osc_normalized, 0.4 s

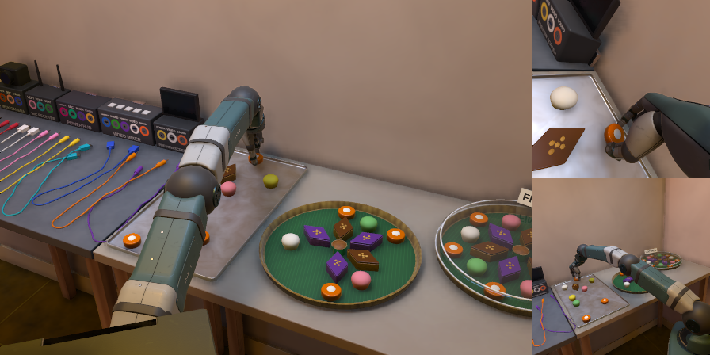R 770 -341 38, -2 -8 -100, 94 -35 0, 19, tips 15 23 124, 15 71 125, 7 44 69. Base. Camera -579 -85 849, 82 -17 -54, -22 -97 -3

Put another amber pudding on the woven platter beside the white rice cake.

[-0.273, -0.027, 0.176, 0.000, 0.001, -0.048, 0.93, 0.000, 0.000, 0.000, 0.000, 0.000, 0.000, 0.000, 0.000, 0.000, 0.000, 0.000, 0.000]
